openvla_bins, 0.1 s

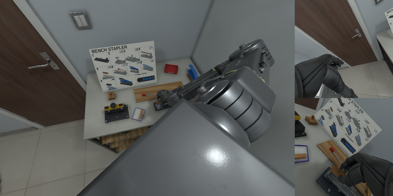R 83 16 731, -1 50 87, -34 -82 47, 8, tips 12 29 104, 21 50 105, 5 50 105, -9 35 47, -18 35 43. L -527 143 232, 0 53 85, 68 62 -39, 81, tips 13 10 103, 18 -89 104, 3 -90 105, -11 -90 102, -24 -88 86. Base. Camera 720, 0 -52 -85

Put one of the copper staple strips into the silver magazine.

129 130 132 129 128 129 0 128 128 128 128 128 128 128 128 128 128 128 128 128 128 128 128 128 128 128 128 128 255 128 128 128 128 128 128 128 128 128 128 128 128 128 128 128 128 128 128
